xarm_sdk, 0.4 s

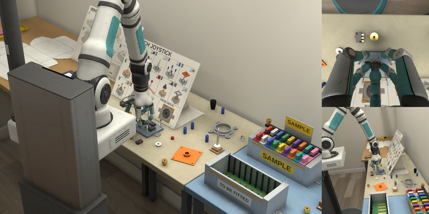R 449 97 863, 0 0 -100, 89 45 0, 34, tips 0 -35 147, 33 -10 147, 13 16 147, 12 -17 93, -19 -7 147. Base. Camera -980 -1042 2034, 69 50 -52, 59 -81 0
arm.set_servo_cartesian([448.9, 96.9, 863.3, 179.9, -0.1, 116.6])
arm.set_gripper_position(185)
arm.move_thumb(0.0, -34.7, 146.8)
arm.move_index(32.7, -10.4, 146.6)
arm.move_middle(12.7, 16.0, 147.1)
arm.move_ring(12.1, -16.6, 92.8)
arm.move_little(-19.3, -7.5, 147.0)
base.move(0.0, 0.0, 0.0)

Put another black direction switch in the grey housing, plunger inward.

arm.set_servo_cartesian([448.2, 95.9, 848.1, 180.0, 0.0, 116.1])
arm.set_gripper_position(105)
arm.move_thumb(0.0, -34.2, 146.8)
arm.move_index(32.8, -10.3, 146.6)
arm.move_middle(7.2, 11.5, 144.1)
arm.move_ring(12.0, -16.6, 92.9)
arm.move_little(-12.9, -3.3, 143.6)
base.move(0.0, 0.1, 0.0)
